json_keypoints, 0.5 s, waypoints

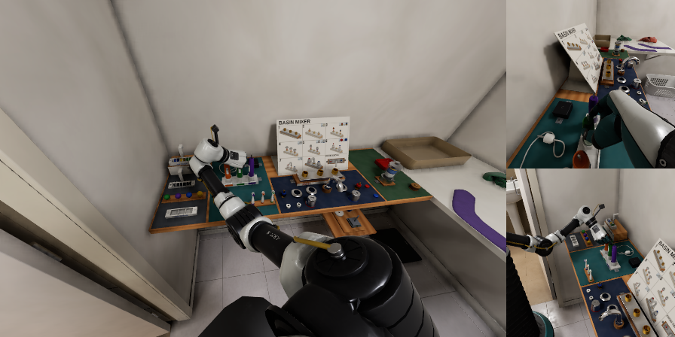R 575 -469 137, 43 -39 -81, -66 -75 0, 8, tips 15 31 124, 15 64 125, 7 45 63, -10 43 56, -22 42 51. Base. Head -44 39. Camera 64 -63 636, 55 -54 -64, -69 -72 1
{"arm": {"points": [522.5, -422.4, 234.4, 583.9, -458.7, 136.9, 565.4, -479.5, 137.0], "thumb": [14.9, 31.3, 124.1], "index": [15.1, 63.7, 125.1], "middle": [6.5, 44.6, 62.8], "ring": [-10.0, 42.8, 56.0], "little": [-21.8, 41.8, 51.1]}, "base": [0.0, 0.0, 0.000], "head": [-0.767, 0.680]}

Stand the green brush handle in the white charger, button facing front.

{"arm": {"points": [515.2, -416.9, 247.5, 577.4, -451.9, 149.8, 557.0, -474.9, 149.9], "thumb": [15.0, 29.1, 124.1], "index": [15.1, 65.8, 125.1], "middle": [6.5, 44.1, 63.0], "ring": [-10.3, 42.3, 56.2], "little": [-21.4, 41.8, 51.0]}, "head": [-0.765, 0.680]}
